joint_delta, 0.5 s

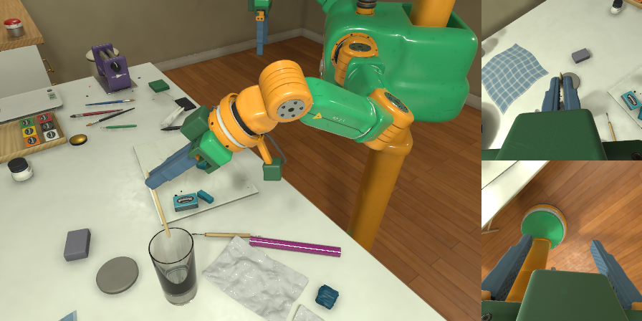R joints 117 42 -85 109 -63 104 -108, 308 -132 258, 0 0 -100, 0 -100 0, 80. L joints 91 100 -60 70 100 -74 -26, 363 535 302, 76 7 -64, 9 -100 0, 4. Torso joints 737. Camera 166 872 630, 16 -76 -63, -98 -20 -1

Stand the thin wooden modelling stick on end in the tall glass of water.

R500500500499500500500500 L476573305581612697453496
